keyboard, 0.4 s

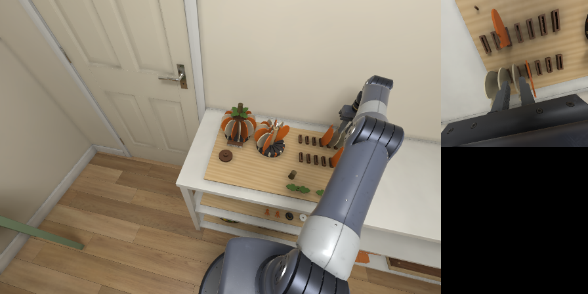R 555 616 575, 0 100 1, -97 0 22, 20. Base. Camera 1589, 0 79 61, 100 0 0

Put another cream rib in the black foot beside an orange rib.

> a3 f33 w3
